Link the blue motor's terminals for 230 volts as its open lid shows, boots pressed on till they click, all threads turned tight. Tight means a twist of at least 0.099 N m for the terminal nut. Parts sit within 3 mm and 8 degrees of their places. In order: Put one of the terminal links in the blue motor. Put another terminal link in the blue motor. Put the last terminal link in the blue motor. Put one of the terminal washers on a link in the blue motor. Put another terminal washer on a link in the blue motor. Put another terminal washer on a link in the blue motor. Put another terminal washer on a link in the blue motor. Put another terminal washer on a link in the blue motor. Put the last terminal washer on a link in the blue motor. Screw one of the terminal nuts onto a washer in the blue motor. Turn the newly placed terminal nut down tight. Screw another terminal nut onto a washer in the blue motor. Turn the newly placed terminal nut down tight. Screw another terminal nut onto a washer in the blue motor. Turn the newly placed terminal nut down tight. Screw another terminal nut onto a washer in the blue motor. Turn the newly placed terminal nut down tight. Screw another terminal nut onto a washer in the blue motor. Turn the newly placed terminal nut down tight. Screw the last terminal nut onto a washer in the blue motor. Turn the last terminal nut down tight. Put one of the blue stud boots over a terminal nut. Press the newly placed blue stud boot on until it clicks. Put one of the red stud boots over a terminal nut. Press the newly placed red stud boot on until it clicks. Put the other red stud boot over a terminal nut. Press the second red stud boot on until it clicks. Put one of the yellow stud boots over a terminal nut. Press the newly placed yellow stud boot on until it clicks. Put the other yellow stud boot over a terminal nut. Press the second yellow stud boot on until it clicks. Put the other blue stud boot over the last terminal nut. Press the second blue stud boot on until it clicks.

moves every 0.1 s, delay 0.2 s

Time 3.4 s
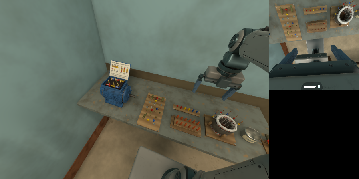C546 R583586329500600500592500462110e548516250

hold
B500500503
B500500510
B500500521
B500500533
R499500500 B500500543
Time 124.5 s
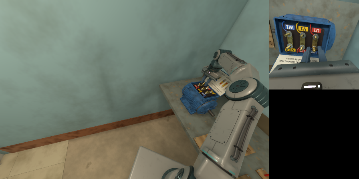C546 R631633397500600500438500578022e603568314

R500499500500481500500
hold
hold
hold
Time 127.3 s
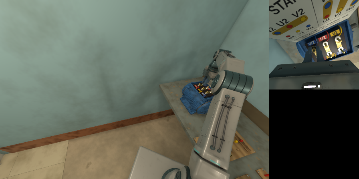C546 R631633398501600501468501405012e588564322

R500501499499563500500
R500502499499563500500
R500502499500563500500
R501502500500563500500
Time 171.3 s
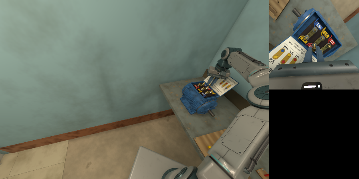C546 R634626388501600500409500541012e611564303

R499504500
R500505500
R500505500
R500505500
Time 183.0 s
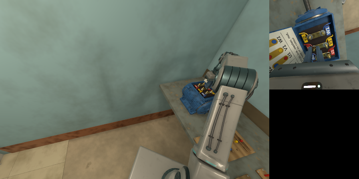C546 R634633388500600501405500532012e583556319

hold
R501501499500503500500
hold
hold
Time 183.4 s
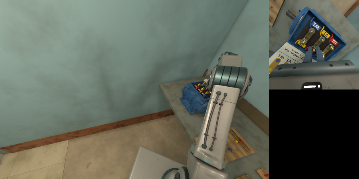C546 R634633388500600500415500553012e581557320

R501501499500499500510
hold
hold
hold
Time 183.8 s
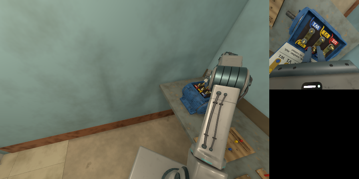C546 R634633388500600500415500553022e581557320

R499500500500496500500
R500500500500475500500
R500500500500452500500e511498493
R500500500500439500500
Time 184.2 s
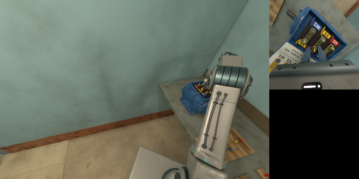C546 R634633388500600500409500542022e581557320

R500500500500437500500
R500500500500437500500
R500499500500437500500
R500499500500437500500
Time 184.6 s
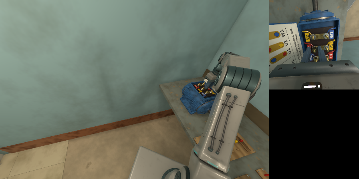C546 R634633388501600500415501447022e586556317

R500500500500437500500
R500500500500436500500
R500500500500436500500
R500500500500437500500
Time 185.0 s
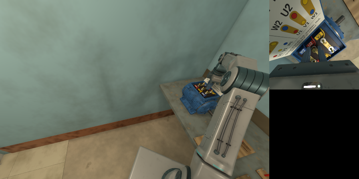C546 R634633388501600500478501402022e590555314

R500500500499437500500e515503493
R500500500499437500500
R500500500500437501500
R499500500500437501500
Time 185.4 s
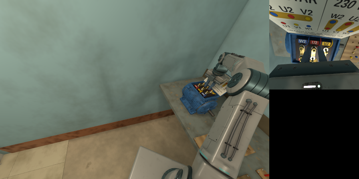C546 R634633388501600500562499422022e595556311

R500500500500437500500
R500500500500437500500
R500500500500437500500
R500500500500437500500
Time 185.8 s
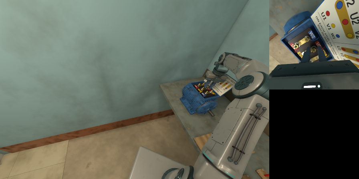C546 R634633388500600500600500500022e600558309

R500500500500437500500
R500500499500437500500
R500500500500436500500e513508493
R500500500500436500500
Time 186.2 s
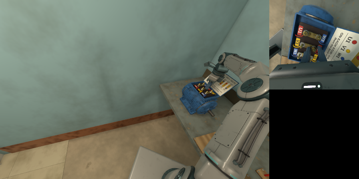C546 R634633388500600500563500578022e604560307

R500500500500437500500
R500499500500437500500
R499499500500437500500
R500500500500437500500
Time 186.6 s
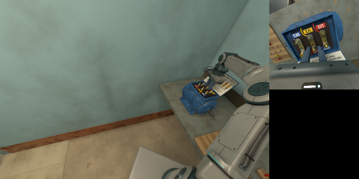C546 R634633388501600500478500597022e609562304

R500500500500441500478
R500500500500462500500
R500500500500485500500
hold
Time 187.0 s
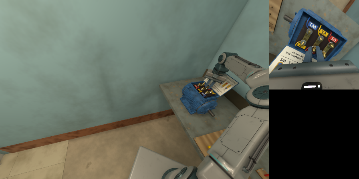C546 R634633388501600500416501555013e611565303

R500500500500504501500
R500500500500525500500
R500501500500548500500e496496501
R500501500500560500500
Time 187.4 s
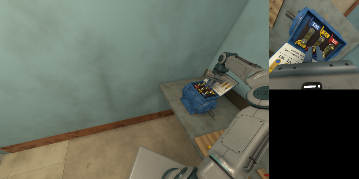C546 R634633388501600500429500571012e611565304

R500501500500563500500
R500501500500563500500
R500501500500563500500
R500501500500563500500
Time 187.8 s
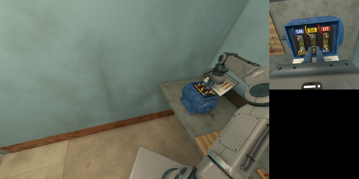C546 R634633388500600500499500600012e608562305

R501501500500564500500
R501501500499563500500
R501501500499563500500
R501501500500563500500e491496504
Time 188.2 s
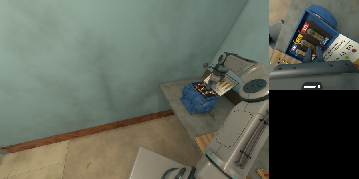C546 R634633388500600501577499563012e603559307

R501501500500564500500
R501501500500564500500
R501501500499563500500
R501501500499563500500
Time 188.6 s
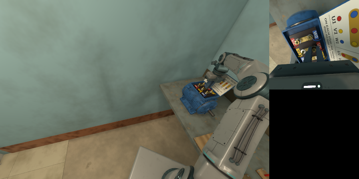C546 R634633388500600501595500468012e599557309

R501501500500563500500
R501501500500563499500
R501501500500563499500e491498505
R501501500500563500500
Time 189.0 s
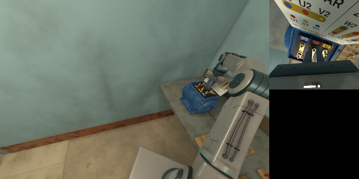C546 R634633388500600500545500410012e594556312

R501501499500564500500
R501501499500564500500
R501501499499563500500
R501501499499563500500
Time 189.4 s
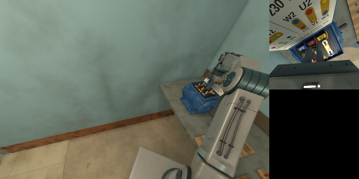C546 R634633388500600501457501410012e590555314

R501502499499563499500
R501502499500563499500
R501502499500563500500
R501502499500564500500
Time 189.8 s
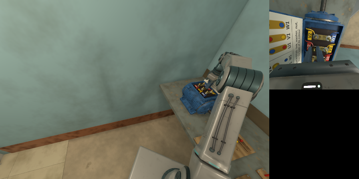C546 R634633388500600501403500476012e585556317

R501502499499559500500
R501501499499538500500
R501501499499516500500
hold
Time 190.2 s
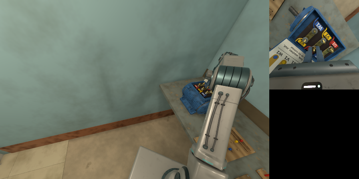C546 R634633388500600501414500551012e581557320

hold
R501501499500499500510
hold
hold
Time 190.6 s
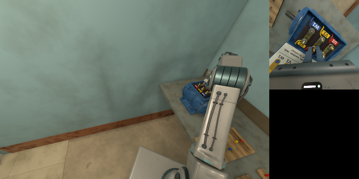C546 R634633388500600501415500553014e581557320

hold
R499500500499495500500
R500500500499475500500e507499495
R500501501500452500500
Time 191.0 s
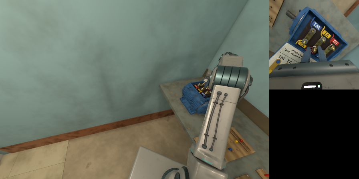C546 R634633388500600500414500551022e581557320

R500500501501439500500
R500500500500437500500
R500499499500437500500
R500499499500437500500
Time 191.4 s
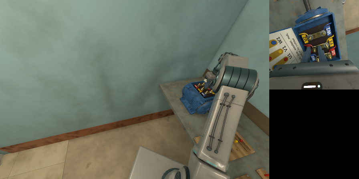C546 R634634388500600500406500467022e585556317

R500500500500437500500
R500500501500437500500
R500500500500437500500
R500500500500437501500
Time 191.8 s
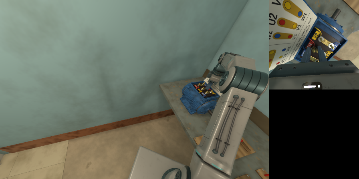C546 R634634388501600500456500410022e589556315

R500500500500437501500
R500500500500437500500
R500500500500436500500e513502491
R499499500500436500500
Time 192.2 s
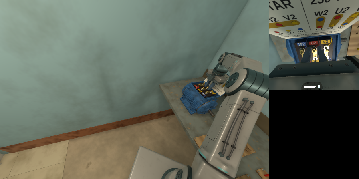C546 R634634388500600500543500410022e594556312

R501500500500437500500
R500500500500437500500
R499500499500437500500
R500500500500437500500
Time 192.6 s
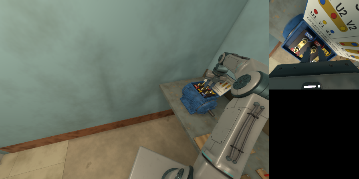C546 R634633388500600500598500478022e599557309

R500500500500437500500
R500500500500437500500
R500500500500437500500e513507493
R500500500500437500500
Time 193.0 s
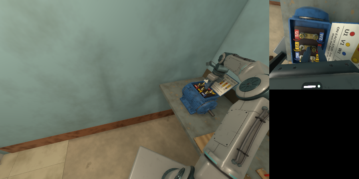C546 R634633388500600500578500562022e603559307

R500500500500437500500
R500500500500437500500
R500500500500436500500
R501500500500436500500
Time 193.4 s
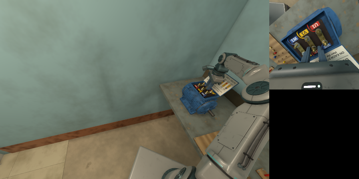C546 R634633388500600500500500600022e608562305

R500500500500437500500
R500499500501441500478
R499500500501462500500
R500500500500485500500
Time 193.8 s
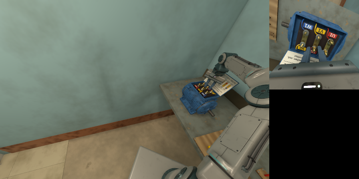C546 R634633388501600500423500564018e611565303

hold
R500500499500504500500e502501499
R500500499500525500500e499499500
R500501499500548500500
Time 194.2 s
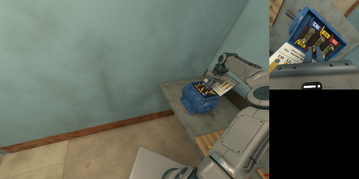C546 R634633388501600500416500554012e612565303

R500501499500561500500
R500501500500563500500
R500501500499563500500
R500501500499563500500
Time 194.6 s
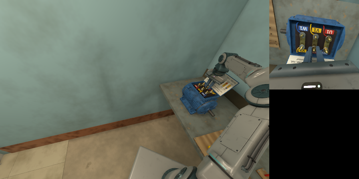C546 R634633388501600501476499597012e609562304

R500501500500563500500
R500501500500563500500e492494503
R500501500500563500500
R500501500500563500500
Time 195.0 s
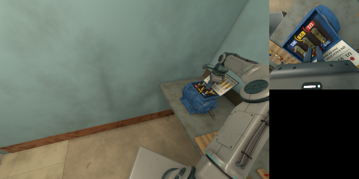C546 R634633388501600500561499579012e604560306

R500501500500563500500
R501501500500563500500
R501501500500563500500
R501501500500563500500
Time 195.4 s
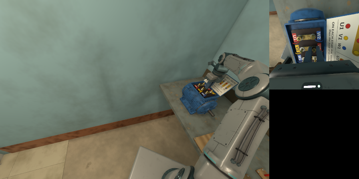C546 R634633388500600500600499502012e600557309

R501501500500563500500
R501501500500563500500e491498505
R501501500500563500500
R501501500500563500500
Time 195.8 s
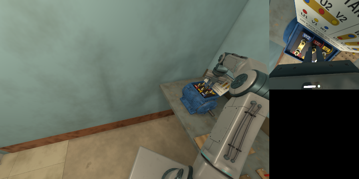C546 R634633388500600501564500424012e595556311

R501501500499563500500
R501501500499563500500
R501501500500563500500
R501501499500563499500
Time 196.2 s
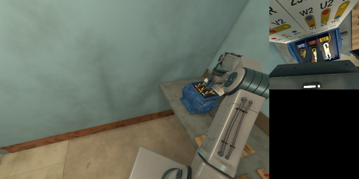C546 R634633388500600500481500402012e591556314

R501502499500563499500
R501502499500563500500e491501506
R501502499500563500500
R501502499499563500500
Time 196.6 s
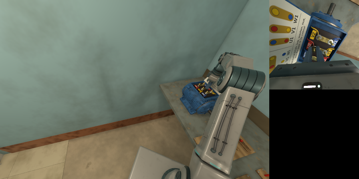C546 R634633388500600501411501454012e586556317

R501502499499563500500
R501502499499559500500
R501502499499539499500
hold
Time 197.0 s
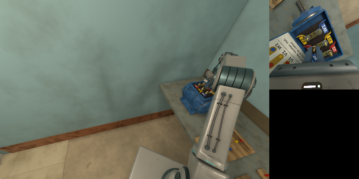C546 R634633388500600501407500538012e582557320

R501501499500503500500
hold
hold
R501502498499508500500e492504507
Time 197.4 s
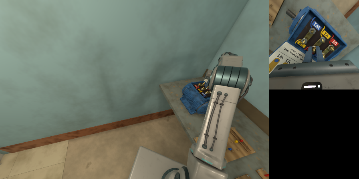C546 R634633388500600501414500551013e581557320

R501502498499514500500e480509515
R501502499499511499500
hold
R501501499500501500500
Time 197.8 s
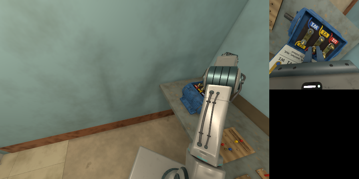C546 R634634388501600500421500561013e576559324

hold
R500500500
hold
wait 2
R501500500500500500510
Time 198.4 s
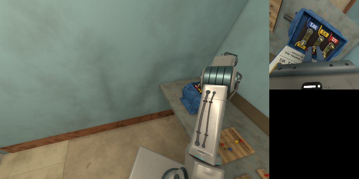C546 R634634388500600500421500562013e576559324

R501500500500500500509
hold
hold
R499500500500498500500
R500501500500484500500
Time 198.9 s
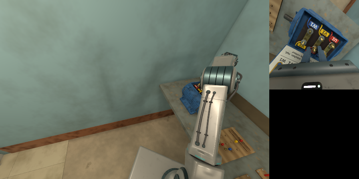C546 R634634388500600500422500562022e576559324

R501501499500466500500
R501501499500455500500
R500500499500451500500
R500500500500451500500
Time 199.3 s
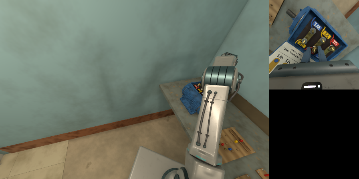C546 R634634388500600500406500535022e578558323

R500500500500452500478
R500500500500467500500
R500499500500485500500
hold
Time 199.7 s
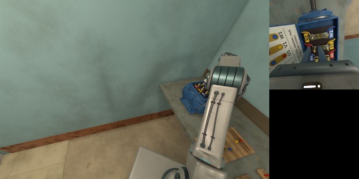C546 R634634388500600500405500469016e580557321

hold
R501501500500505500500
R501501500500510500500
R501501500500509500500
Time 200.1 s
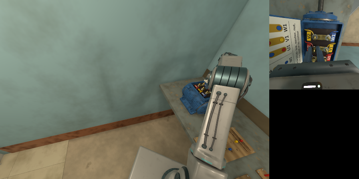C546 R634634388500600500407500463013e581557320

R501501500500505500500
hold
hold
R501501500500507500500
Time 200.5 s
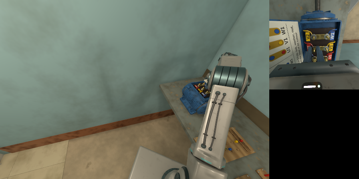C546 R634634388500600500404500471013e580557321

R501501500500512500500
R501501500500510500500
hold
hold
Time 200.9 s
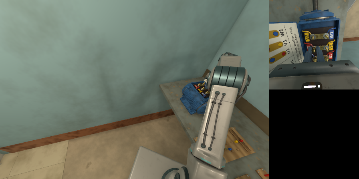C546 R634634388500600500402500480014e580557321

R501501500500506499500
R501501500500510499500
R501500500500509500500
hold
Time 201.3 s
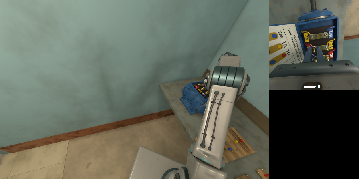C546 R634634388501600500401501486014e579557321

hold
R501500500500505500500
R501500500500509500500
R501500500500508499500
